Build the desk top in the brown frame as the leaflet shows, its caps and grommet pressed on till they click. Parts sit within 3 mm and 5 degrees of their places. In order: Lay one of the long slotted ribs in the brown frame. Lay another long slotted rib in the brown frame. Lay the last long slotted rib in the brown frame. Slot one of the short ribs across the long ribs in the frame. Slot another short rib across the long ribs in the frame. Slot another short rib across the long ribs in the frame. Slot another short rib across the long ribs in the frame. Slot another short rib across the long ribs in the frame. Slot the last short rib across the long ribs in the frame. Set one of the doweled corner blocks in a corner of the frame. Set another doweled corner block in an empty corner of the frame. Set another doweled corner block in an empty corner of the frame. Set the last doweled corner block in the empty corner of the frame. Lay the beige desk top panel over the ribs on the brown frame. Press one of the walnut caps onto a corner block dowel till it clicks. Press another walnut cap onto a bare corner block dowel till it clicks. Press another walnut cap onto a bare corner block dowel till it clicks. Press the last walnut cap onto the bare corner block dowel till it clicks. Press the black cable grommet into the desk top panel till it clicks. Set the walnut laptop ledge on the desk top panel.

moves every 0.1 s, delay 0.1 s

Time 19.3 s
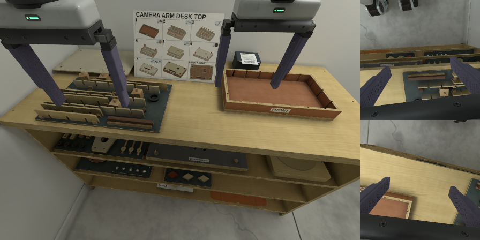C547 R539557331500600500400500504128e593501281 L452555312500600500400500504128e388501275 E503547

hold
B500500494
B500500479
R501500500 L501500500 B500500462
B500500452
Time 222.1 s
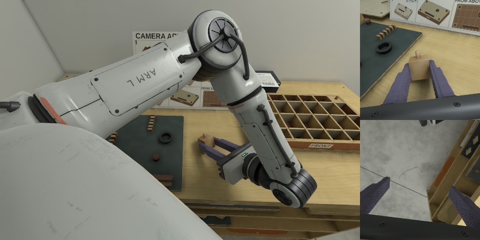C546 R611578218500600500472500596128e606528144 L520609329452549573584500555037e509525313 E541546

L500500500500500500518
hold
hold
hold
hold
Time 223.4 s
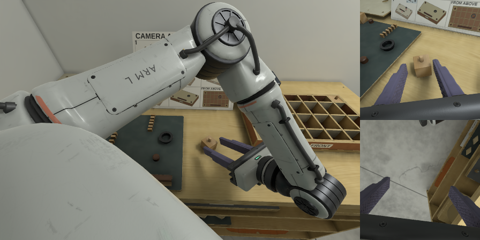C546 R611578218500600500472500596128e606528145 L525603322455557569584500555055e508520314 E541546

L498496504479500487500
L497496504479500487500e451481535
L497495504479500486500e447485532
L498494503479500486500
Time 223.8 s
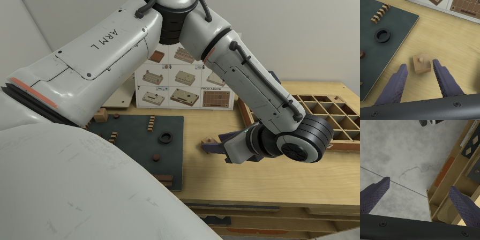C546 R611579218500600500472500596128e606528144 L524602323470584546584500555055e487512329 E541546

L498494503479500486500
L497494504479500487500
L497493504479500487500
L498493503481499488500
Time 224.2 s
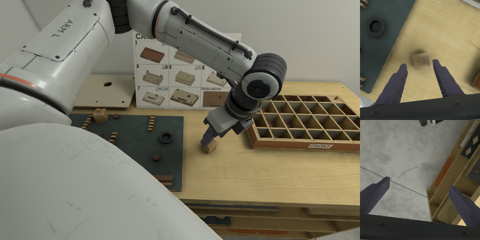C546 R611579218500600500472500596128e606528144 L523599325490598516584500555055e461515338 E541546

L499494502485499490500
L499496501490500494500
hold
hold
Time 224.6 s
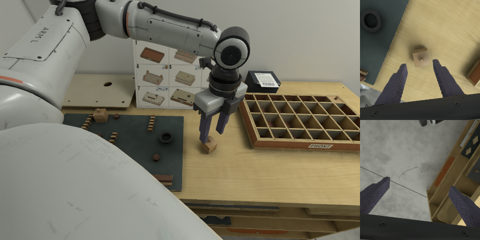C546 R611579218500600500472500596128e606528144 L522597325500600500584500555055e449518340 E541546

hold
hold
L501509504500496500482
L501517506500492500500e502505501
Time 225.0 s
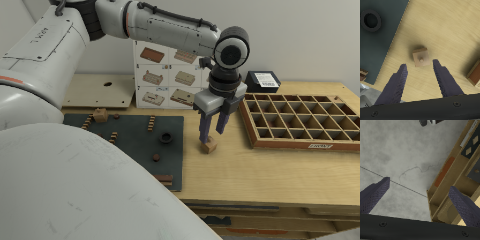C546 R611579218500600500472500596128e606528145 L523598326500600500582500557055e450519341 E541546

L500520504500494500500e503506501
L501518502500498500500e503506501
L500511500
L500503500
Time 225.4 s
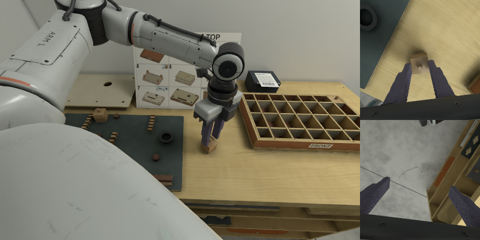C546 R611578218500600500472500596128e606528144 L523605327500600500579500561037e451521341 E541546

hold
L500500500500500500462
hold
hold
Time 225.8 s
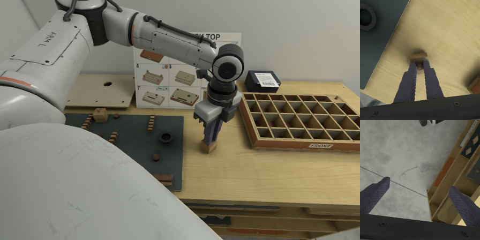C546 R611578218500600500472500596128e606528145 L523605327500600500579500561009e451521341 E541546

hold
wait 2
L500490500
L500478500
L500466500
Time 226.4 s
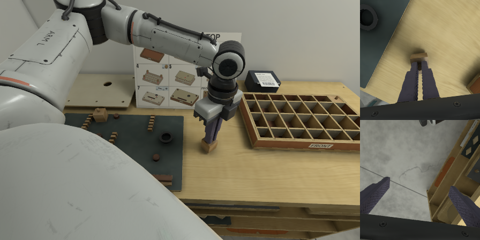C546 R611578218500600500472500596128e606528144 L523601327500600500579500561008e450519340 E541546

L502460501500499500500
L515465502500492498500e508482495
L530474502501484496500
L545485504502476494500
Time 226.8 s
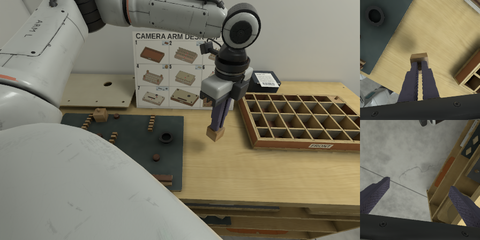C546 R611578218500600500472500596128e606528145 L529586328503600501571497571008e454512339 E541546

L556493506503470492500
L560497507503468492500
L559497507503468491500e544495487
L555499507503469491500e541495485
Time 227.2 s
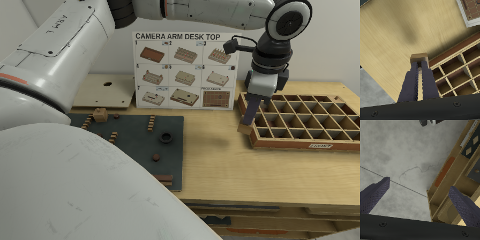C546 R611578218500600500472500596128e606528144 L554584330511599508530489595008e472510334 E541546

L547502507503472492500
L530510504502483495500
L513516502
L503512502500499499500
